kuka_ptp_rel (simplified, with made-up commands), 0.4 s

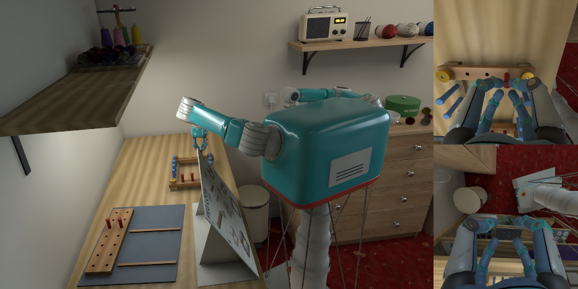R joints 72 45 -59 119 -93 99 147, 367 -136 147, -2 1 -100, -50 87 2, 40, tips 0 -27 123, 27 0 123, 0 26 123, -26 0 123. L joints 94 44 -104 64 -68 69 -33, 586 256 91, 1 0 -100, 40 -92 0, 16, tips 0 15 122, 13 0 123, 0 -14 123, -15 0 122. Torso joints 424. Base. Camera -718 775 792, 81 -38 -44, -45 -89 -5

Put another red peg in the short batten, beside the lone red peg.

R: PTP_REL {A1 -0.02, A2 0.03, A3 0.00, A4 -0.02, A5 0.00, A6 -0.02, A7 -0.05}
R: GRIP(39.8)
L: PTP_REL {A1 1.66, A2 12.70, A3 -0.74, A4 13.11, A5 -1.87, A6 -0.52, A7 0.32}
L: GRIP(26.2)
L: SET_thumb({thumb_x 0.0, thumb_y 1.6, thumb_z 0.5})
L: SET_index({index_x 3.2, index_y 0.0, index_z 0.1})
L: SET_middle({middle_x 0.0, middle_y -2.9, middle_z 0.0})
L: SET_ring({ring_x -2.1, ring_y 0.0, ring_z 0.1})
